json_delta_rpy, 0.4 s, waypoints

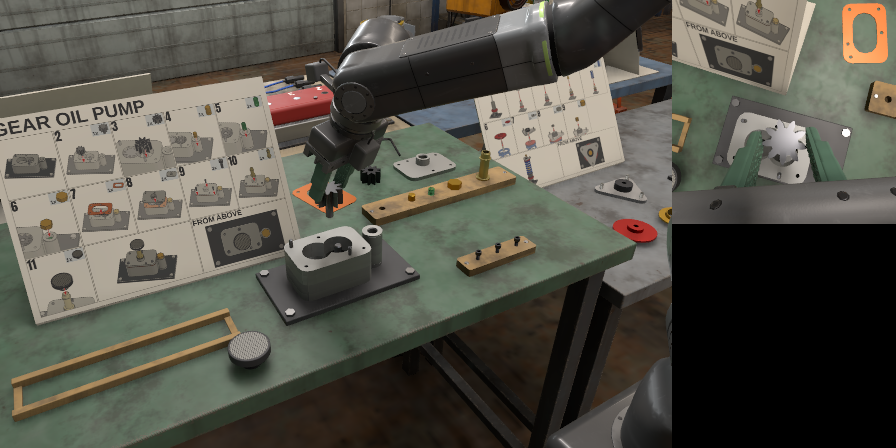R 526 250 999, 39 11 -92, 29 -96 1, 41. Camera -122 593 1401, 74 -40 -54, -49 -87 -3

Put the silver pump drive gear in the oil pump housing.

{"arm": {"position": {"x": -21.7, "y": 36.7, "z": -43.7}, "rotation": {"roll": -0.1, "pitch": 0.0, "yaw": 0.0}, "grip": 0.28}}
